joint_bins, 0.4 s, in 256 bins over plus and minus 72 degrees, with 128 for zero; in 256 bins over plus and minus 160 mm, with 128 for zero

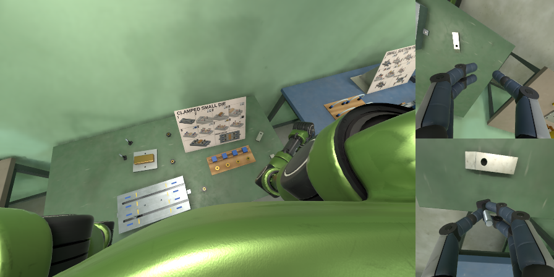R joints 55 7 82 -38 -103 -73, 257 -587 63, 0 0 -100, 97 25 0, 0, tips 0 -8 144, 12 10 147, -12 3 144. L joints 82 17 104 -22 -87 -151, 111 739 271, -1 0 -100, -46 89 0, 27, tips 0 22 146, 12 -21 147, -12 -21 147. Torso joints 814. Base. Camera 91 -15 939, 42 -11 -90, -25 -97 0

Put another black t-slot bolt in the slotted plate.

107 113 154 135 117 150 0 128 128 128 128 128 128 128 128 128 128 128 128 128 128 128 53 128 128 128 128 128 128 128 128 128 128 128 128 128
